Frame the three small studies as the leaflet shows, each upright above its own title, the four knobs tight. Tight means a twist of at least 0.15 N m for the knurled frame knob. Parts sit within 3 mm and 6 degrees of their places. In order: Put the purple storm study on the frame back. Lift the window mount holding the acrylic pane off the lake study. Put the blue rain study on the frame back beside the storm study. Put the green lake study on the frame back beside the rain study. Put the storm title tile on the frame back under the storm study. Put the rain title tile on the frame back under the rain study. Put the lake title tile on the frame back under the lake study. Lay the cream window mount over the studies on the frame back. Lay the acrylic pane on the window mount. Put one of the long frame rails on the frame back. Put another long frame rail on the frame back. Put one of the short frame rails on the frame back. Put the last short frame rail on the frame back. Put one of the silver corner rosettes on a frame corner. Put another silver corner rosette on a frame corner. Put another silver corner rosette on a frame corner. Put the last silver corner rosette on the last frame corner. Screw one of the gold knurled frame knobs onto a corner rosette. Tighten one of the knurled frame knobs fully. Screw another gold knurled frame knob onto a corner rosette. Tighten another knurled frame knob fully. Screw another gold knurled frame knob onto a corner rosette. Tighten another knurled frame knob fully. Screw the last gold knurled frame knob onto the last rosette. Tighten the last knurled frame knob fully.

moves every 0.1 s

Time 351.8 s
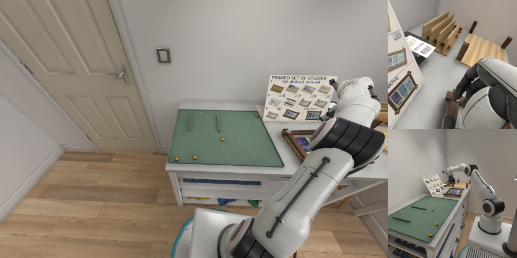C544 R693625396502597525600499496018t524539655i524595656m509561605r486557594l470555584e586560304

R435499515
R436499515t500500499
R435499515
R436499515
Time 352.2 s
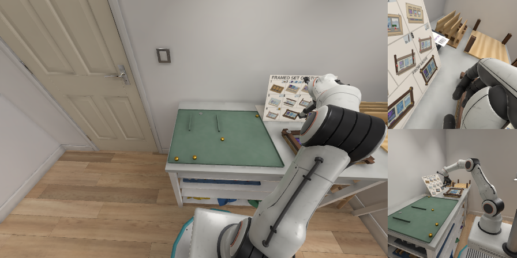C544 R666625403502597525600499495018t524539654i524595656m509562605r486557594l470555584e571550301

R436499515
R436499515
R436499515
R435499515
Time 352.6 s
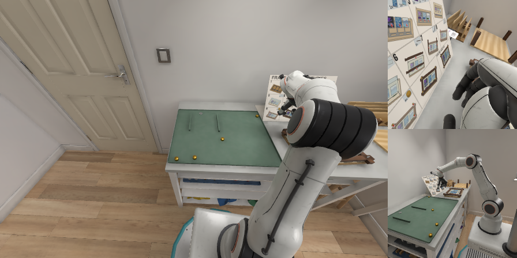C544 R638625410502597525600499495018t524538654i524595656m509562605r486557594l470555584e560545300

R436500515
R436500516
R437500516
R435500515
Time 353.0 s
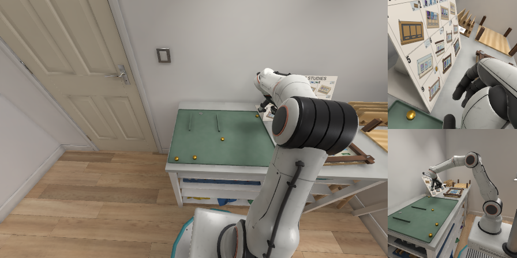C544 R611625417502597525600499495018t524538654i524595656m509562605r486557594l470555584e551543300

R436500515
R436499516
R437500516
R436500516
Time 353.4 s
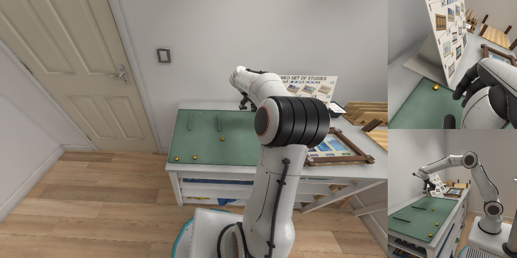C544 R584624423502597525600500495018t524538654i524595656m509562605r486557594l470555584e543544304

R437501515
R436500515
R436500516
R436500516
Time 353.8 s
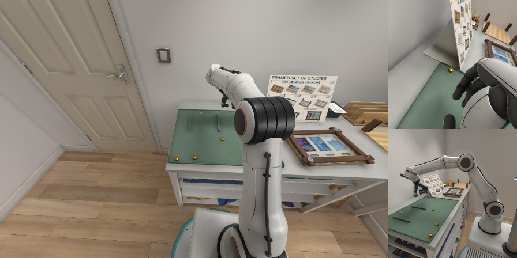C544 R556624430501597524600500495018t524538654i524595656m509562605r486557594l470555584e534549310

R438500515500500500500
R437500515
R437501515500499501500
R441502514
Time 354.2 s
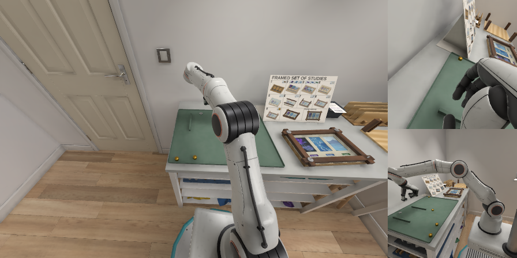C544 R529625437502597524600499495018t524538654i524595656m509562605r486557594l470555584e523559319

R449507512
R461514510
R477520506
R490523503
